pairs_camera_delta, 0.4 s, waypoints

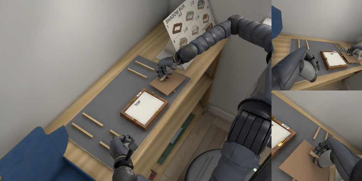R 143 -69 1289, -1 70 71, -81 -42 41, 9, tips 16 33 124, 21 58 125, 4 57 125, -12 55 122, -27 54 109. L -19 187 985, 50 -15 85, 81 42 -41, 0, tips 22 -45 82, 17 -49 125, 6 -44 75, -9 -41 66, -22 -38 60. Camera 1789, -4 -65 -76

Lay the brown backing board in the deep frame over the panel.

R: position x=-23 y=-3 z=-48 grip=-9 thumb thumb_x=+1 thumb_y=+21 thumb_z=-8 index index_x=-1 index_y=-12 index_z=-4 middle middle_x=+1 middle_y=-5 middle_z=-2 ring ring_x=+0 ring_y=-3 ring_z=-1 little little_x=+0 little_y=+1 little_z=+0 | L: position x=+0 y=+0 z=+0 rotation rx=-0.6 ry=-0.4 rz=+0.4 thumb thumb_x=-1 thumb_y=+0 thumb_z=-1 index index_x=+0 index_y=+2 index_z=-1 middle middle_x=+0 middle_y=+0 middle_z=+0 ring ring_x=+0 ring_y=+0 ring_z=+0 little little_x=+0 little_y=+0 little_z=+0
